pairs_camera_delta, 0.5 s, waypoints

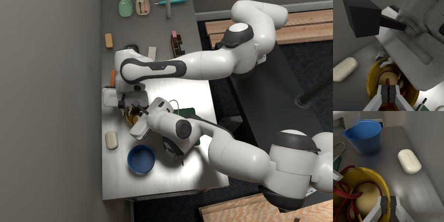R -183 10 1103, -1 96 29, -100 -2 3, 4. L -113 18 1052, -62 -17 77, 57 -76 30, 3. Camera 1087, -1 -38 -93

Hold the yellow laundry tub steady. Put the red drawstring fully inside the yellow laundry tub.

R: position x=+0 y=+0 z=+0 rotation rx=+0.1 ry=-0.2 rz=+0.6 grip=-4 | L: position x=-1 y=+7 z=+23 rotation rx=-0.1 ry=+0.0 rz=-0.1 grip=-3
